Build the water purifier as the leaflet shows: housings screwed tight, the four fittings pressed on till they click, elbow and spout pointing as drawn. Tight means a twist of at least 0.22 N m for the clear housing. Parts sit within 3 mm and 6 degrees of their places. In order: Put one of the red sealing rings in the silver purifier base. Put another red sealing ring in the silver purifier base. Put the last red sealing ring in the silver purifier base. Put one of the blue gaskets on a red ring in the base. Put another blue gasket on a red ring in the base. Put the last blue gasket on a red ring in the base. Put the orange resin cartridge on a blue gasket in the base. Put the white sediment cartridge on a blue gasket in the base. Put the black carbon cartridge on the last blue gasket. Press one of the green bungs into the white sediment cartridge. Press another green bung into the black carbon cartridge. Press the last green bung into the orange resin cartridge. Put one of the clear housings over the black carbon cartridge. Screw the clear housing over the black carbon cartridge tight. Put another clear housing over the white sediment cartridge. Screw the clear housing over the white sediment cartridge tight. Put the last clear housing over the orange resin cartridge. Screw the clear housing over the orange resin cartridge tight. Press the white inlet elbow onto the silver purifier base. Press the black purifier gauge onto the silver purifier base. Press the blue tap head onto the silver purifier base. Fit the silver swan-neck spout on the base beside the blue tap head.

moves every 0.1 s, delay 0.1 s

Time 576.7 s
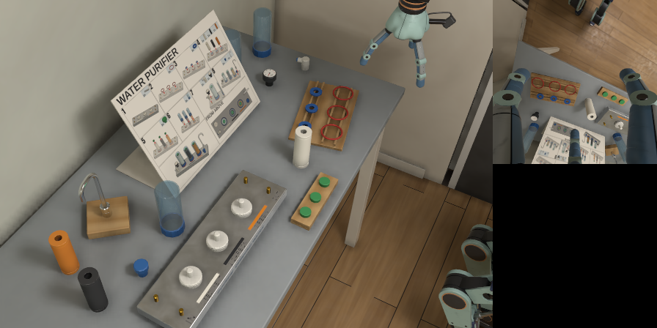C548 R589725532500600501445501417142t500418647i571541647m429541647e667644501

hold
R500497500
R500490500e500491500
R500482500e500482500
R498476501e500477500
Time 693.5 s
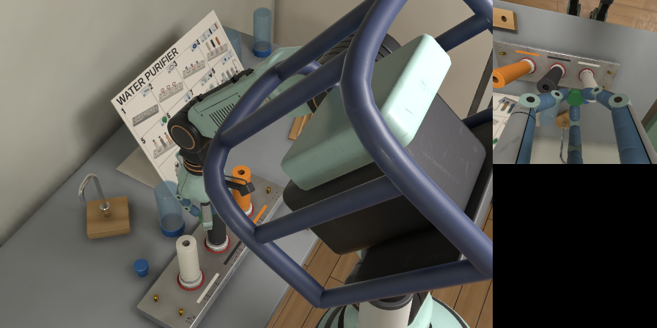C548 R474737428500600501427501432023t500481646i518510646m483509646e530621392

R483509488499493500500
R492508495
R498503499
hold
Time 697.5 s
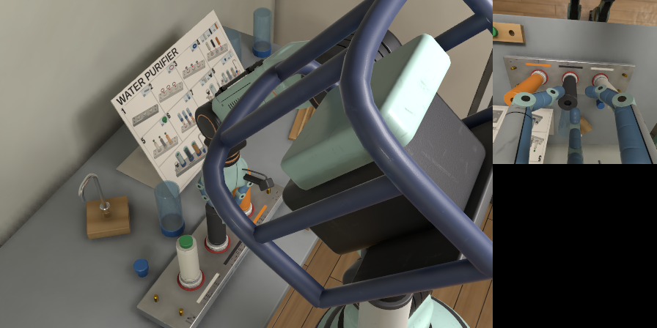C548 R490745442499600499415499447037t500473647i523513647m477513646e532621397

R543510535501518499500
R543510534501518499500
R543512534501518499500
R542515534501518499500
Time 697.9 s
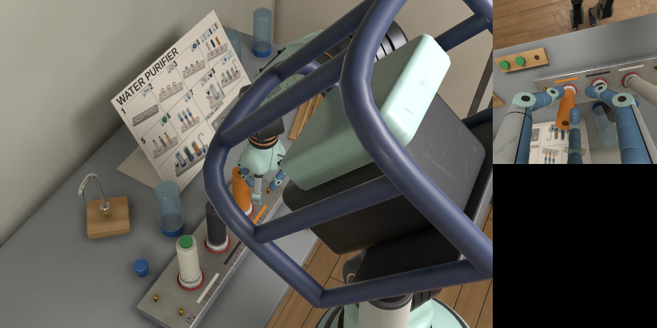C548 R509749456499600499404499471037t500473647i523513647m477513646e535622405

R541518533500518499500
R540522533500518499500
R538527531501517499500
R535532528501516499500
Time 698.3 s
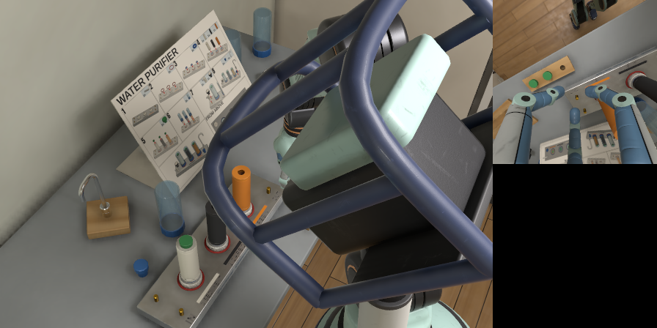C548 R526756471499600499400499498037t500473647i523513647m477513646e538627418

R528537523501514499500
R522542517501512499500
R513539510501510499500
R506531505501508500500
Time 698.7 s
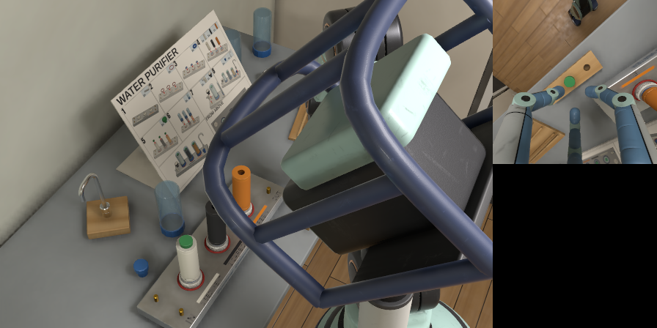C548 R539772481500600499402500519037t500473647i523513647m477513646e541637434

R502518502501504500500
R500506500
hold
hold
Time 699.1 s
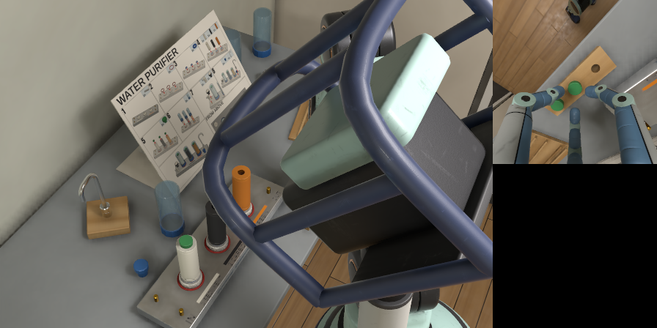C548 R541780482500600500403500526037t500473647i523513647m477513646e541642441

hold
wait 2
R500506500
R501511500
R501513500
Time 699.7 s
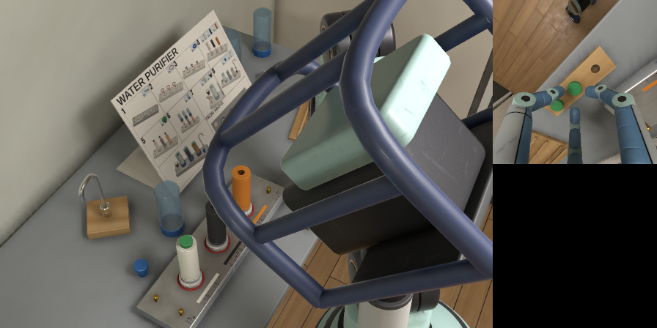C548 R541781482500600500403500526037t500473647i523513647m477513646e541643441

R500512500
R500512499
R500511499
R500506500
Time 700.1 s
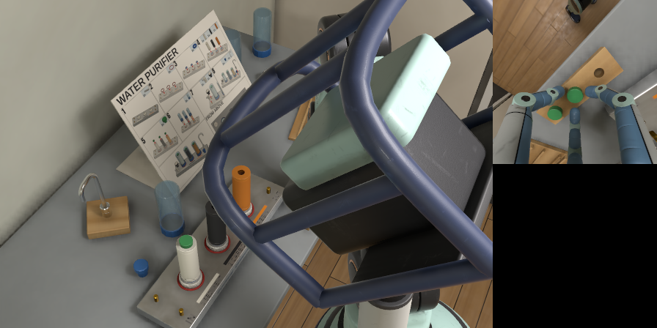C548 R541787482500600500403500526037t500473647i523513647m477513646e540647445

R500502500
hold
R500501500500500499500
hold
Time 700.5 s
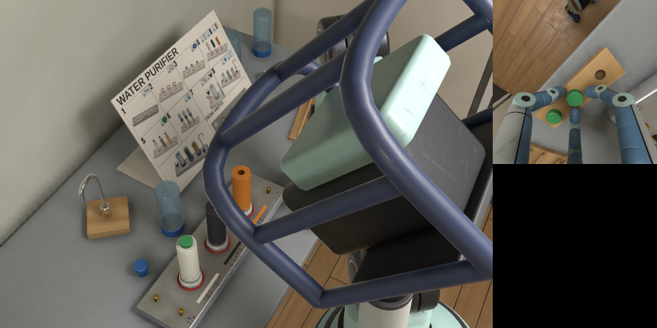C548 R541788482500600500403500526037t500473647i523513647m477513646e540648446

hold
Rt500507500i495497500m504498501
Rt500513500i490494500m509495501
Ri489494500m510494500
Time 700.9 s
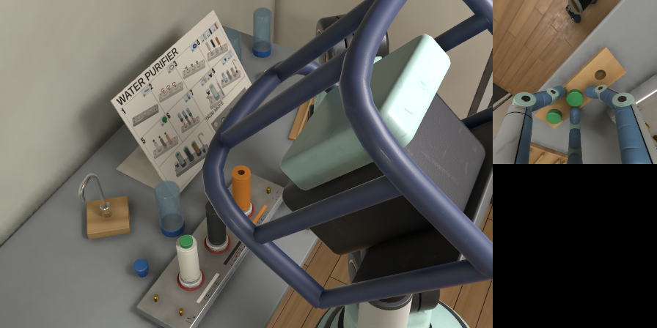C548 R541788482500600500403500526035t500475647i523513647m478513646e540648445

Rt500503498i499499499m501499499
Rt500505495i497498496m504497496
Rt500509494i493496494m508495494
R500501500
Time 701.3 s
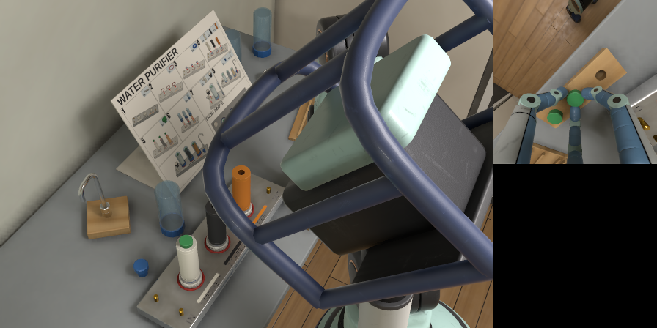C548 R541788482500600500403500526027t500478648i518510646m482511646e540648445

Rt500511496i491495496m509495496
Ri492495497
hold
hold
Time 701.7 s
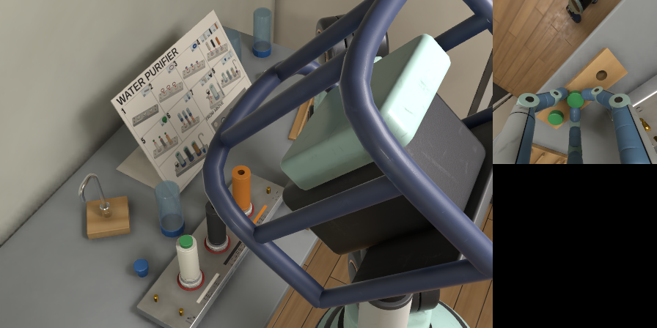C548 R541788482500600500403500526025t500479647i517510645m482511645e540648446

Rm509494496
hold
R500494500
R500484500
R498472499500498500500t500505498i493496497m507496497
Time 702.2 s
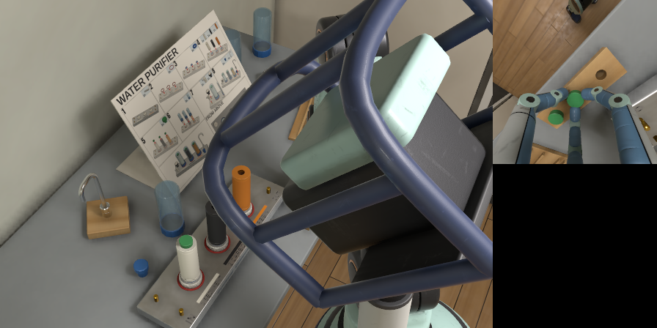C548 R541787482500600500403500526023t500481646i517510645m483510645e540647445

R496463498500494500500t500504499i494497498m506497498
R491458495500491500500i493497497
R484457492500490500500t500506498i492496497m508496497
R477459488499488500500t500507497i491496496m509495496
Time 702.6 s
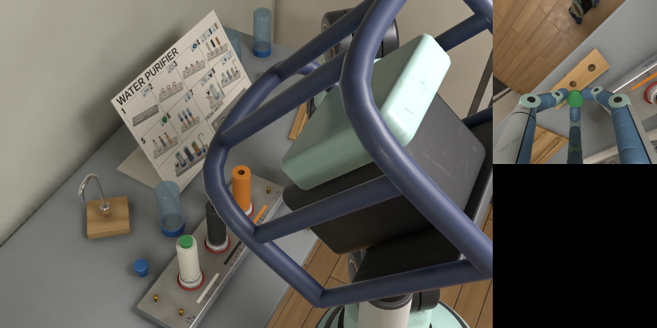C548 R539772481500600501402500518023t500481647i517510646m482510646e540637434

R472462484499487500500i490495496m510495496
R468467481499487500500
R464471479499486501500
R462475478499486501500
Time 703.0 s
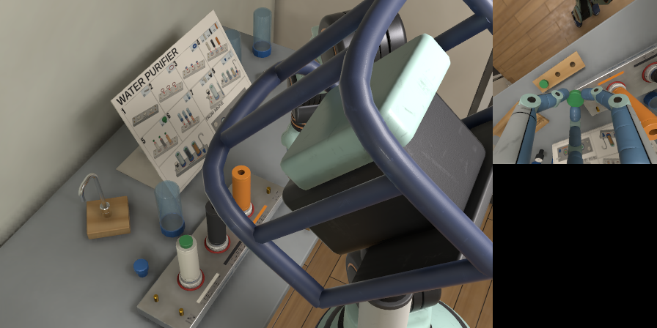C548 R527756474501600501400501500023t500481646i517510646m483511646e538628419

R460478477500486500500
R459480477500486500500
R459482476499486501500
R458483476499486501500
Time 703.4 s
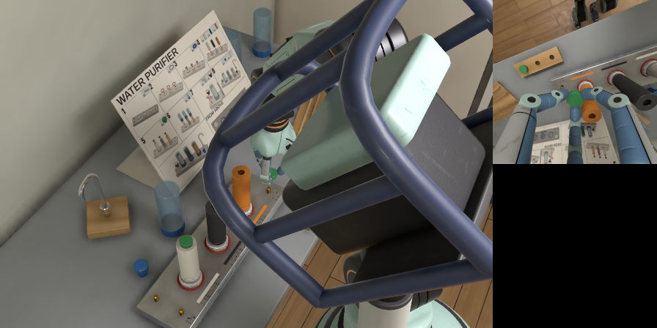C548 R510746464501600501402501478023t500481646i517510646m483511646e535623407

R458484476499487501500i490496495
R458486476499488500500
R459489477499489500500
R467498481499491501500m511496495
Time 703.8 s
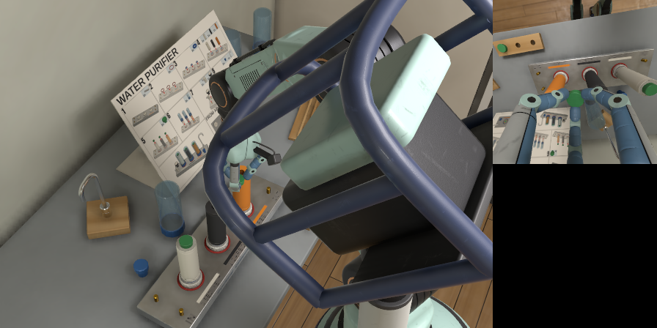C548 R492738453501600501409501459023t500481646i517510646m483511646e533622400

R478508487499494501500
R489510494499497501500t500505498i490496496m510496496
R496505498t500503499i492498497m507497497
hold
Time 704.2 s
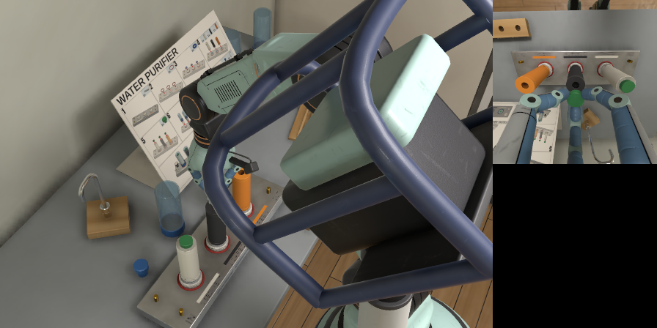C548 R482740447501600500413501450023t500481646i517510645m483511646e529623400

hold
Rm508497497
hold
hold
R501507500
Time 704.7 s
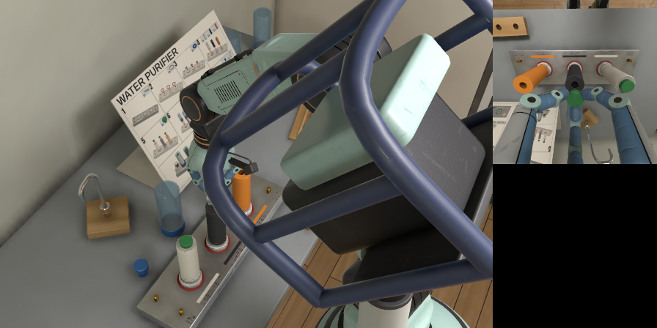C548 R482740447500600500413500450023t500481647i517511646m483511646e529623400

R502513500501499500500
R501516500
R500515500
R500513500
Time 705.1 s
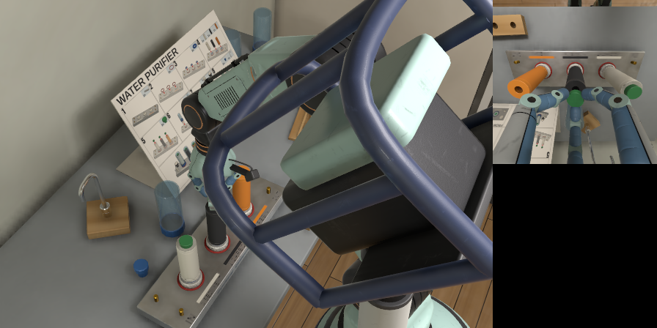C548 R482745447500600500414500450023t500481647i517511646m483511646e527624402

R500510500
R500509500
R500508500
R500505500
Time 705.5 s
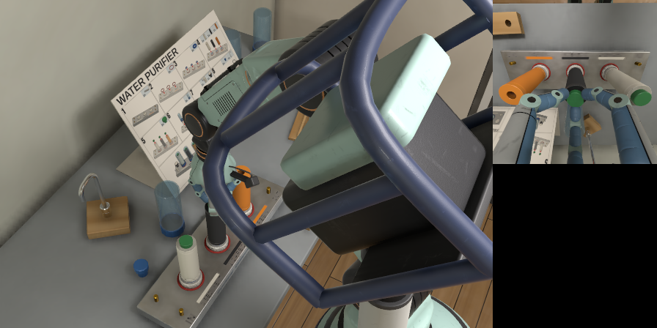C548 R482750447500600500414500450023t500481647i517511646m483511646e525625404

hold
Ri490497496m510497496
Rt500504498i489496495m511496495
Ri492497496m509497496
R500500500t500501500i497499499m503499499
R500499500t500499500i501501500m499501500
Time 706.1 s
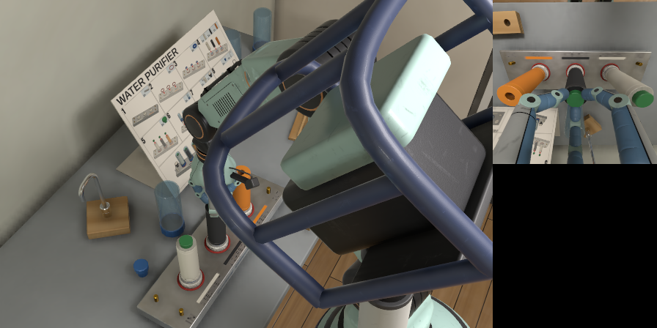C548 R482750447500600501414500450023t500481646i517511645m483511646e524626404

Rt500497500i503502500m497502500
Rt500495500i504502500m496502500
Ri503502500
Rt500496500
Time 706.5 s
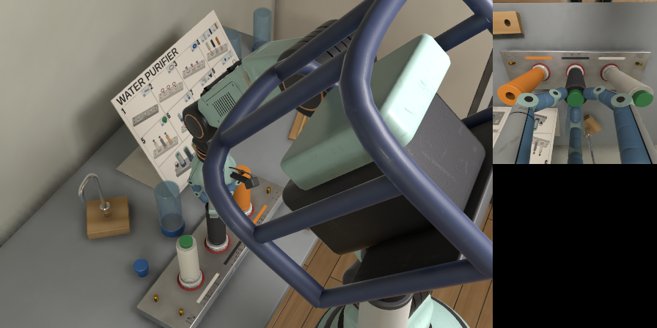C548 R482750447500600501414500450031t500477646i520512646m480513646e524626404

Ri502500501
Rt500498500m499500501
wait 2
R500492500
R501484501500501500500
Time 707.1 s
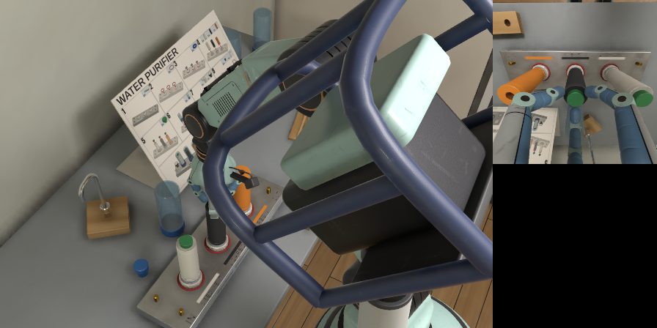C548 R482750447500600501414500450036t500474646i523513647m477514647e524626404

R508478506500503500500
R517478512500506500500
R529487521500509500500
R538499528500511500500
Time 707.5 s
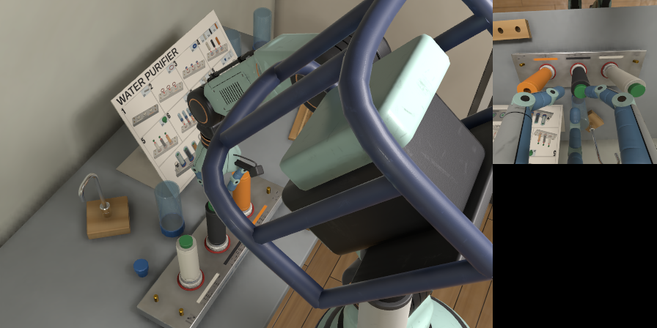C548 R486742450500600501411500454036t500473646i523513647m477514647e530623401

R542509531500513500500
R543514531500514499500
R542517531500514499500
R542518531500515499500
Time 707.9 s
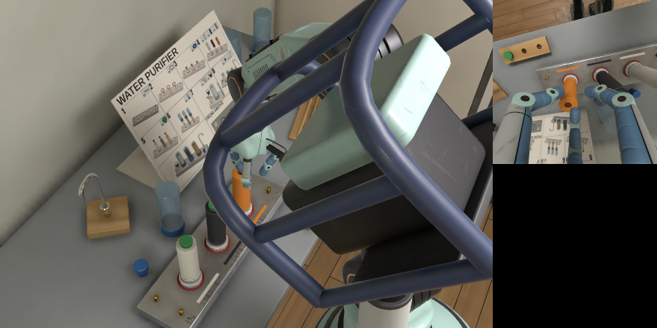C548 R503744463499600500404499472036t500473646i523513647m477514647e534623406

R542519531501515499500
R542520531501515499500
R542522530501516499500
R541524529501516500500
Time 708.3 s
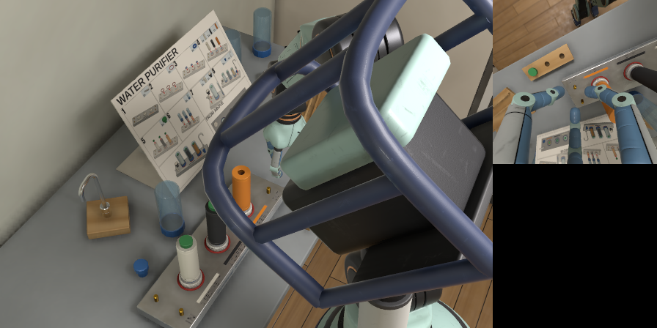C548 R521752476500600500400500494036t500473646i523513647m477513647e536628418

R539527529501515500500
R537531527500514499500
R532535523500512499500
R527539520501511499500
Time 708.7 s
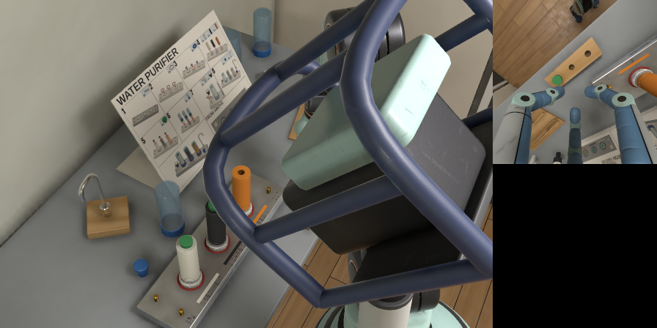C548 R538763488499600499401500516036t500473646i523513647m477513647e542636433

R518536513501509499500
R509531507501507500500
R503518503501504500500
R501506500
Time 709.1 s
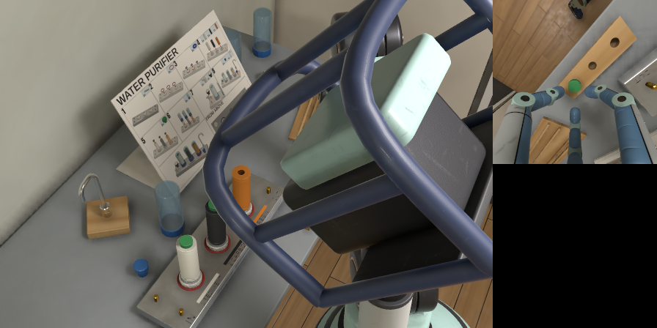C548 R547779495500600500405500530036t500473646i523513647m477513647e545646445

hold
hold
hold
hold
hold
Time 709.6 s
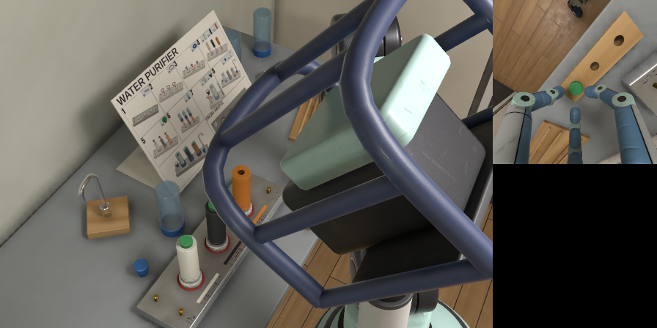C548 R547780495500600500405500531036t500473646i523513647m477513647e545647446

R499505500
R499510500
R500512500
R500512500
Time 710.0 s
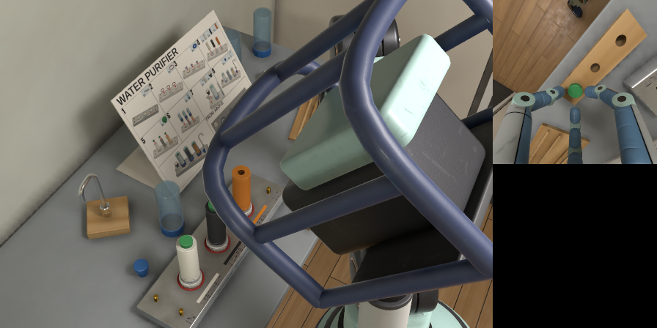C548 R547783495500600500405500531036t500473646i523513647m477513647e545648447

R499513499
R499511499
R500506500
R500502500
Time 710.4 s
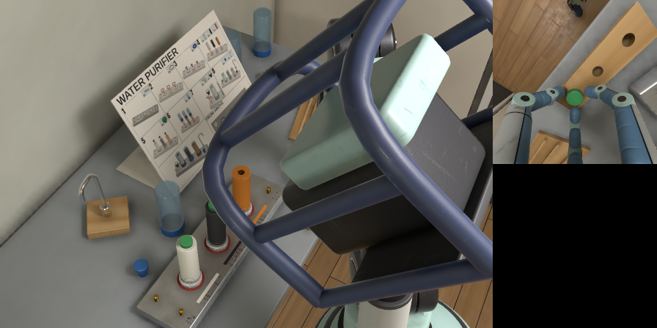C548 R547788495500600500405500531036t500473646i523513647m477513647e544652450

hold
Rm499500500
Rt500506500i495497500m505496500
Rt500512500i490494500m511493500
Rt500512500i489494500
Rt500502499i496498498m504498498
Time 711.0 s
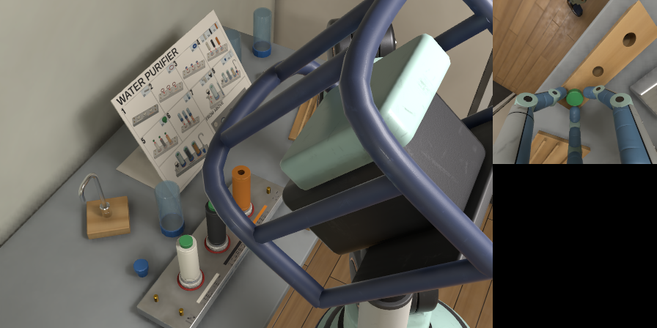C548 R547788495500600500405500531027t500479647i519511647m481511647e544652450

Rt500504496i493496495m507496495
R500502500t500508495i489493493m511494493
Ri489494494
Ri490495495m510495495
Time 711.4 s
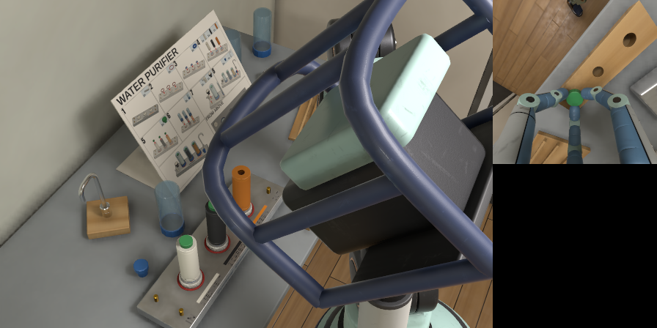C548 R547788495500600500405500531023t500480646i517509646m483510646e544652450

hold
hold
R500490500
R499480500
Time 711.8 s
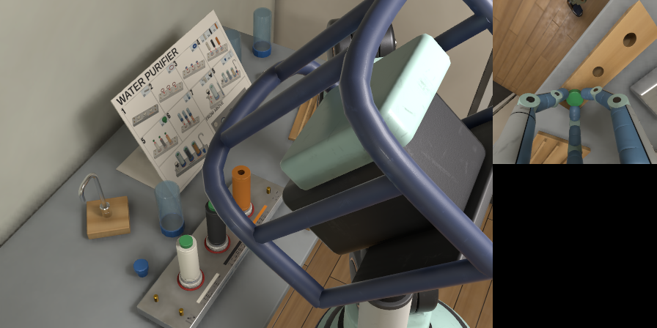C548 R547788495500600500405500531023t500480646i517509646m483510646e544652450

R493472497500497499500
R485467493500493499500
R476465490500491500500
R470466487499490500500
